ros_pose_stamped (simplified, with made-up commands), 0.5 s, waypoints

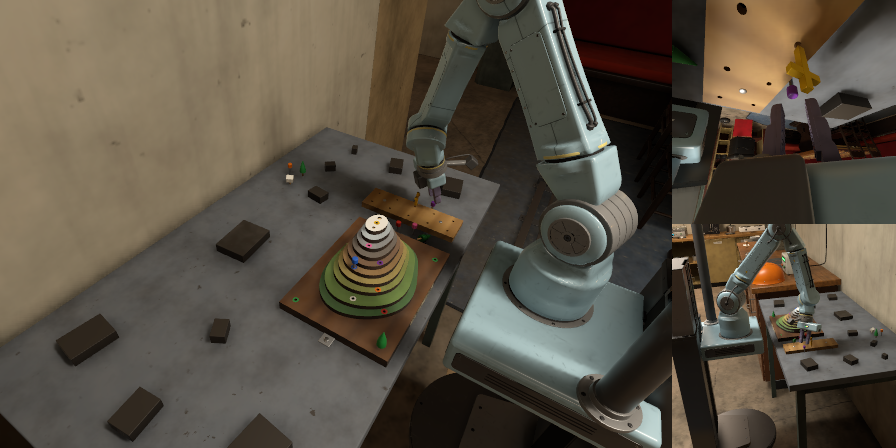R 355 -177 858, -24 -24 -94, 71 -71 0, 22. Base. Camera 164 674 1445, 37 -67 -64, -85 -52 5
pose: {position: {x: 0.3551, y: -0.1770, z: 0.8584}, orientation: {x: 0.911, y: 0.376, z: -0.156, w: 0.066}}
gripper: {position: 0.0218}
base: {forward: 0.0000, left: 0.0000, turn_left: 0.000}

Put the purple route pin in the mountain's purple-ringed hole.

pose: {position: {x: 0.3581, y: -0.1787, z: 0.8388}, orientation: {x: 0.910, y: 0.376, z: -0.161, w: 0.067}}
